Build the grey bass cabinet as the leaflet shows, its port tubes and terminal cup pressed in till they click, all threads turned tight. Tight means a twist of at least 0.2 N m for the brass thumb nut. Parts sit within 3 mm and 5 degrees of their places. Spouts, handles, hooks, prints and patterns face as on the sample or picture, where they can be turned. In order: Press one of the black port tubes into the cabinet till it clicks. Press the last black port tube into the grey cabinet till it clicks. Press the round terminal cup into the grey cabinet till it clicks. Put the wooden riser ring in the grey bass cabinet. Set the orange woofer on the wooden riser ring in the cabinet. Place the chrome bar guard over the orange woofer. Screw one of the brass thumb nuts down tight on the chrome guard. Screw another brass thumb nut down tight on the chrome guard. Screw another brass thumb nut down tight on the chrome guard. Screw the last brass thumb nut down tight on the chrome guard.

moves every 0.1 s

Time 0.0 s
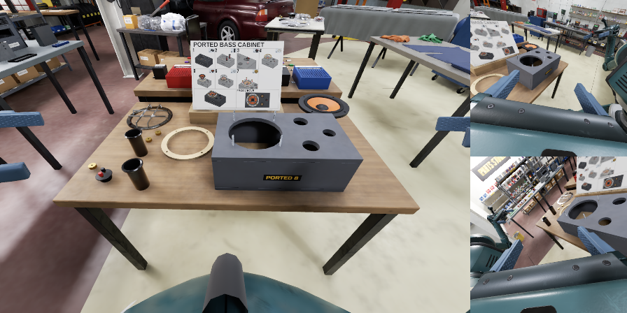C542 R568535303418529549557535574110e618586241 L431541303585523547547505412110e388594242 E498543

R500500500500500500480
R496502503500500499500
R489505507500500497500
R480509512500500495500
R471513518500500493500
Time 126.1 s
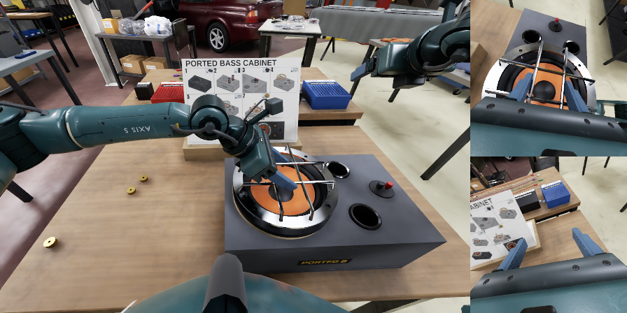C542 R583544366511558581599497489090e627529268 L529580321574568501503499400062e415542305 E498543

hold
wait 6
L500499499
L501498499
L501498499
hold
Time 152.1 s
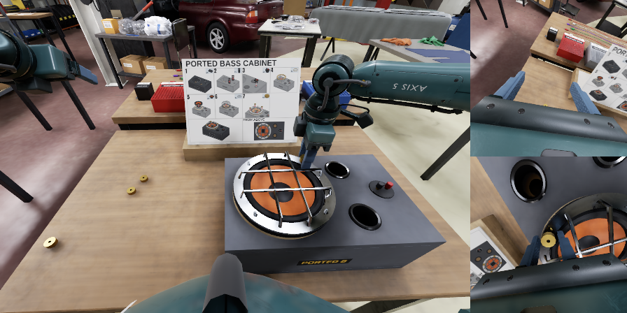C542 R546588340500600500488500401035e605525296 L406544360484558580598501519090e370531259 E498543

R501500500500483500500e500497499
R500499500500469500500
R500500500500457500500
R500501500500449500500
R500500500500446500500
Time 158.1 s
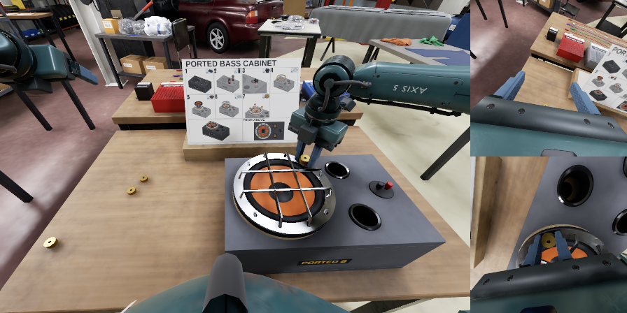C542 R546589340500600500559500420026e605526296 L406544360484558580598501519090e370531259 E498543

R500500500500554500500
R499500500500551501500
R500500500500542501500e499494499
R500500500500530500500
R500500500500516500500
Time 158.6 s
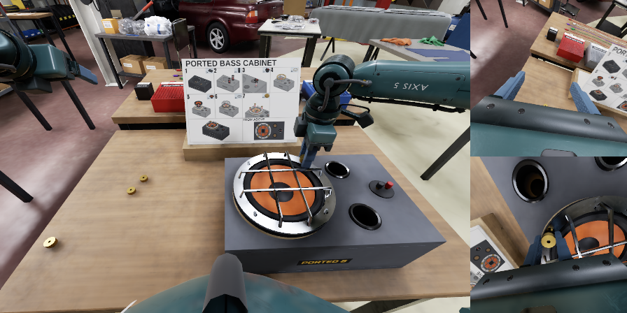C542 R546588340500600500490500400026e605523296 L406544360484558580598501519090e370531259 E498543

hold
hold
R499500500500500500510
R499500500500500500509
R500500500
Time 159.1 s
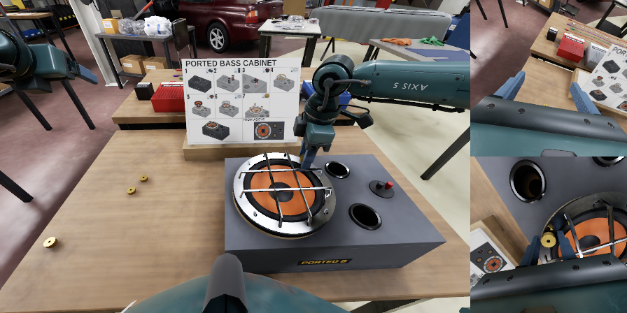C542 R546588340500600500486500401035e605523296 L406543360484558580598501519090e370531259 E498543

hold
R500500500500499500500
R500500500500488500500
R500500500500475500500
R500500500500462500500
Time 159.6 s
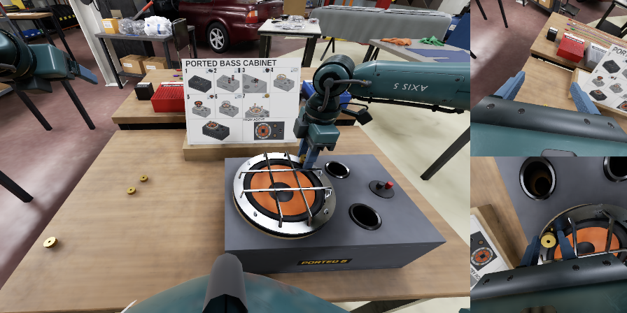C542 R546589340500600500505500400035e605524296 L406543360484558580598501519090e370531259 E498543

R500500500500452500500
R500500500500448500500
R500500500500447500500
R500500500500446500500e500500500
R500500500501446500500
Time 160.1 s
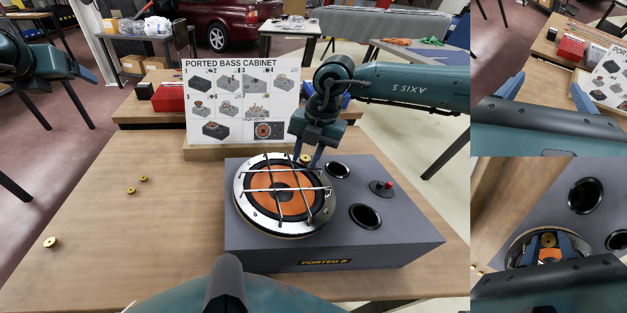C542 R546588340500600500590500456035e605526296 L406543360484558580598501519090e370531259 E498543

R500499500501446500500
R501500500500446499500
R500500500500445499500
R500501500500445500500e499501501
R500500500500446500500
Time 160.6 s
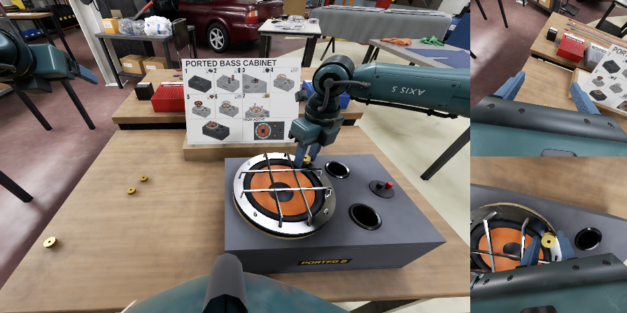C542 R546589340500600500589500546035e605528296 L406543360484558580598501519090e370531259 E498543

R500499500500446500500
R500500500500446500500
R500500500500446500500
R500500500500447500500e500500500
R500500500500445500500
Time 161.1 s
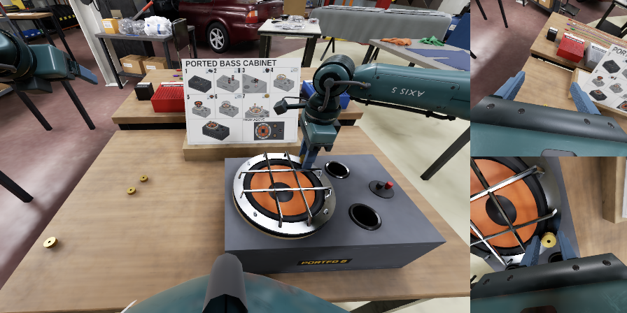C542 R546589340500600500508500600035e606529296 L406544360484558580598501519090e370531259 E498543

R500500500501446500500
R500500500500446500500
R500500500500445499500e500500500
R500500500500446499500
R500500500500446500500
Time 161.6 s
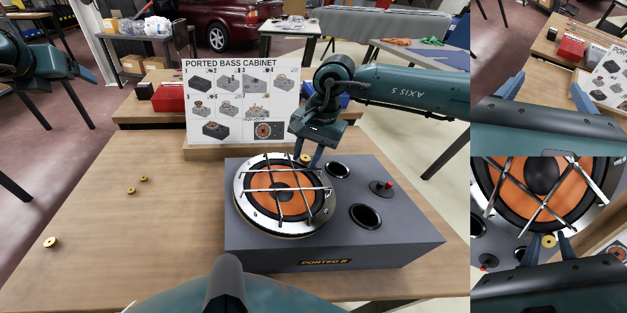C542 R546588340501600500419500559035e606530296 L406544360484558580598501519090e370531259 E498543

R500500500500445500500
R500500500500445500500e500500500
R500500500500446500500
R500500501500453500500
R500501500500463500500
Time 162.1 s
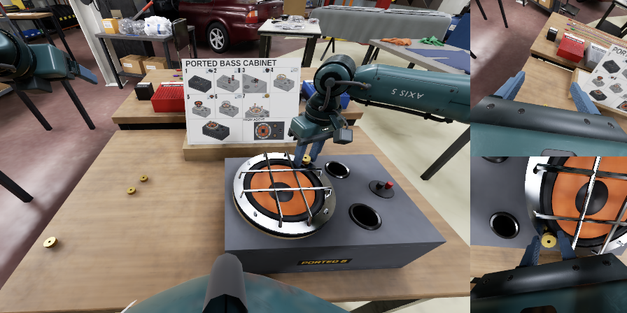C542 R546589340500600500409500459035e606531296 L406543360484558580598501519090e370531259 E498543

R500500500500478500500
R500500500500492500500
R500500500
R500500500500500500486
hold
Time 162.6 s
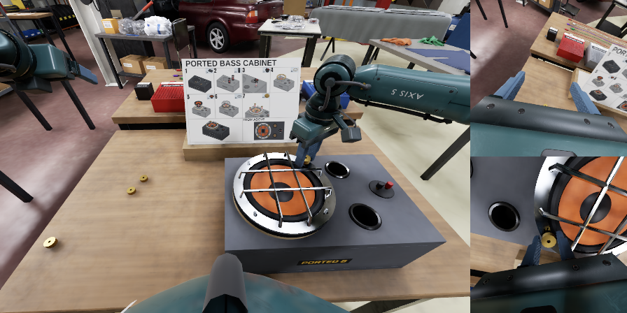C542 R546588340500600500415500447027e606532297 L406543360484558580598501519090e370531259 E498543

R500501500
hold
R500501500500501500500
R500501500500511500494
R500501500500525500500
R500501500500538500500e499495500
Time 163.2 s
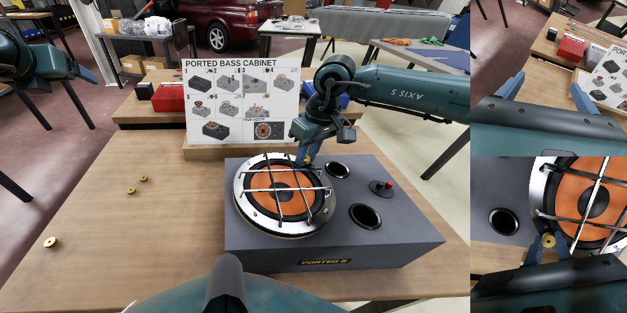C542 R546589340500600500410500457026e606532297 L406543360484558580598501519090e370531259 E498543

R500501500500548500500
R500501500500553500500
R500501500500555500500
R500501500500554500500
R500501500500554500500
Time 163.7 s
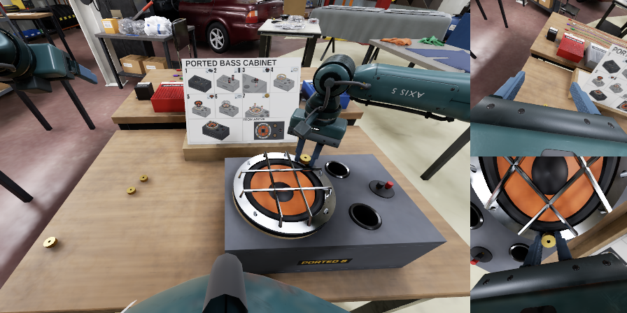C542 R546588340500600500417500556026e606530297 L406543360484558580598501519090e370531259 E498543

R500501500500554501500e499495500
R500501500500555501500
R500501500500554500500
R500500500500554500500
R500500500500554501500
